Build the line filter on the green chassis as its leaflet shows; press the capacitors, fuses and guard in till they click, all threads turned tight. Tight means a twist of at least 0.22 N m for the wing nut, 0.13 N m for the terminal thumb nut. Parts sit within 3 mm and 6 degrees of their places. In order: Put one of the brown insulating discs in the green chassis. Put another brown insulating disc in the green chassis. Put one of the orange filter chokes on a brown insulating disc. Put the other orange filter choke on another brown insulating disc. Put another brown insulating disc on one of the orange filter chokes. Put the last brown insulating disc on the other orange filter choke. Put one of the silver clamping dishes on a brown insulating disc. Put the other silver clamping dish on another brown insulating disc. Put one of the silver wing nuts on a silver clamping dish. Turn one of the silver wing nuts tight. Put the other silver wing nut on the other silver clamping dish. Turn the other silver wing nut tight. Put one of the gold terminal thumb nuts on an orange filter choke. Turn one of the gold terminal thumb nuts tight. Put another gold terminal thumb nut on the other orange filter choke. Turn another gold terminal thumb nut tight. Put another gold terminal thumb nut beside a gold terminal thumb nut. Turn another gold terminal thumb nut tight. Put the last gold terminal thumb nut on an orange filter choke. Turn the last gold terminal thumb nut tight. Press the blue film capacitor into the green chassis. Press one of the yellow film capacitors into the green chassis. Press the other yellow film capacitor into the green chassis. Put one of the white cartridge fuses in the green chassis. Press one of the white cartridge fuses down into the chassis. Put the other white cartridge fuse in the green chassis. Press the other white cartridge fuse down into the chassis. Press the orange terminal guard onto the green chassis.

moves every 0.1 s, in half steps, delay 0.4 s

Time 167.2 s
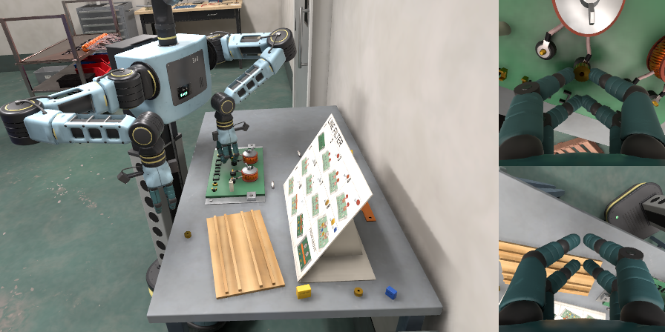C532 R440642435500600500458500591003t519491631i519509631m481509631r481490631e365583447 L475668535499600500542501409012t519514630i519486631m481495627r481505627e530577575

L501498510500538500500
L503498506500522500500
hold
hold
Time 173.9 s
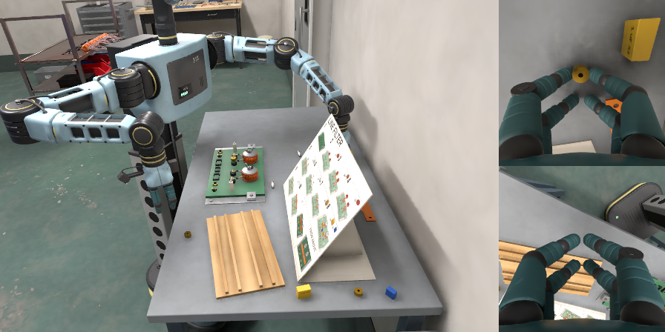C532 R440642435500600500458500591003t519491631i519509631m481509631r481490631e365582447 L576676534500600500596500473015t519514631i519483631m481493628r481507628e534588589

Lt500496499i500508498m500498501r500502501
hold
L499494502
L495476501
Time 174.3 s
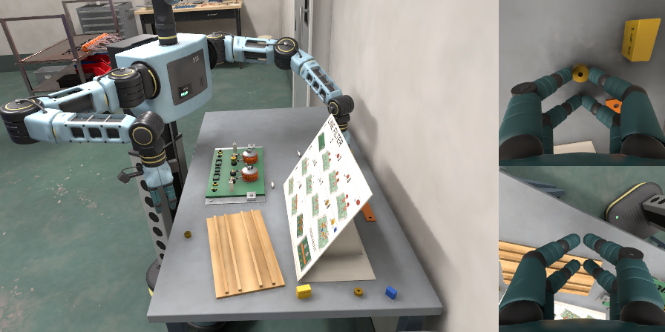C532 R440642435500600500458500591003t519491631i519509631m481509631r481490631e365582447 L576676534500600500596500473015t519514631i519483631m481493628r481506628e534588589

L486454501e505462512
L452430495
L413422491t500494498i500509497m500501499r500499499
L375434484t500493498i500511496m500503499r500497499
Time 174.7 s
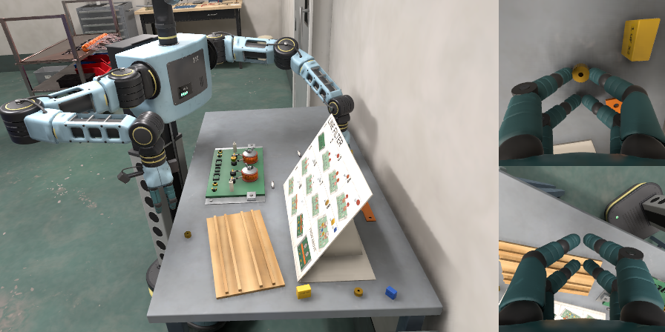C532 R440642435500600500458500591003t519491631i519509631m481509631r481490631e365582447 L576675534500600500596500473016t519514631i519483631m481492629r481508629e534587590

L352452483t500492497i500512495m500504498r500496498
L340472480502506501500t500491497i500514495m500505498r500495498
L337480478501514503500t500490496i500515494m500506497r500494497
L334484479501526503500i500517493m500508496r500492496
